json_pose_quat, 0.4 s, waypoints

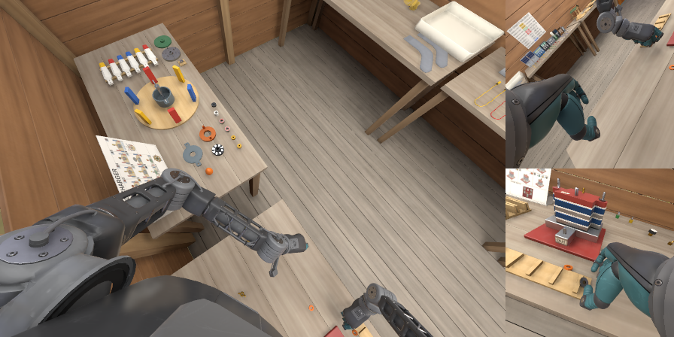R 83 -523 22, -18 -30 -94, -86 52 0, 19, tips 17 24 106, 17 71 108, 6 44 74, -10 40 66. L 236 -144 172, 0 0 -100, -51 86 0, 18, tips 17 -24 107, 17 -70 108, 6 -43 74, -10 -40 66. Base. Camera 208 24 995, 30 15 -94, 44 -90 0
{"right": {"position": [0.083, -0.523, 0.022], "rotation": [0.157, 0.483, -0.857, 0.087], "gripper": 0.019, "thumb": [0.017, 0.024, 0.106], "index": [0.017, 0.071, 0.108], "middle": [0.006, 0.044, 0.074], "ring": [-0.010, 0.040, 0.066]}, "left": {"position": [0.236, -0.144, 0.172], "rotation": [0.000, -0.265, 0.964, 0.001], "gripper": 0.018, "thumb": [0.017, -0.024, 0.107], "index": [0.017, -0.070, 0.108], "middle": [0.006, -0.043, 0.074], "ring": [-0.010, -0.040, 0.066]}, "base": [0.000, 0.000, 0.000]}

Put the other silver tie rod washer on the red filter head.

{"right": {"position": [0.079, -0.531, 0.004], "rotation": [0.157, 0.483, -0.857, 0.088], "gripper": 0.018, "thumb": [0.016, 0.023, 0.106], "middle": [0.006, 0.044, 0.075]}, "left": {"thumb": [0.018, -0.024, 0.107]}}
